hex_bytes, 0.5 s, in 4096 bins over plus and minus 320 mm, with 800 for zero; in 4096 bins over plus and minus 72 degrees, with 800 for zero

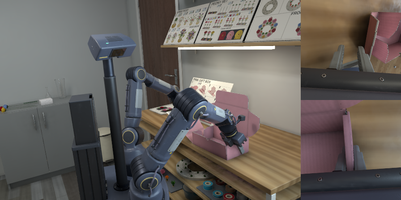R 389 556 1121, 45 86 25, 49 0 -87, 10. L 183 515 1447, 29 80 -53, 39 -61 -69, 26. Base. Camera 579, -2 24 97, 100 8 0

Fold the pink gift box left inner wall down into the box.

7FF8007FE800800800EC87F9A0C9227F88047F99F3800801800
